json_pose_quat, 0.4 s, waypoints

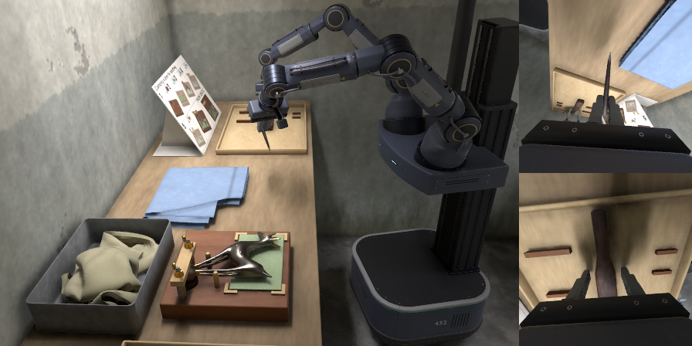R 544 -405 34, 2 10 -99, -98 21 0, 57. L 637 96 180, 11 -56 -82, 98 19 1, 10. Base. Camera 787 1365 731, -9 -87 -49, -99 13 -5
{"right": {"position": [0.544, -0.405, 0.034], "rotation": [0.042, -0.628, 0.777, 0.033], "gripper": 0.057}, "left": {"position": [0.637, 0.096, 0.180], "rotation": [0.233, 0.607, 0.736, -0.189], "gripper": 0.010}, "base": [0.000, 0.000, 0.000]}

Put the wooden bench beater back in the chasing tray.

{"right": {"position": [0.543, -0.404, 0.065], "rotation": [0.043, -0.631, 0.774, 0.028]}, "left": {"position": [0.624, 0.072, 0.184], "rotation": [0.224, 0.604, 0.746, -0.171], "gripper": 0.000}}
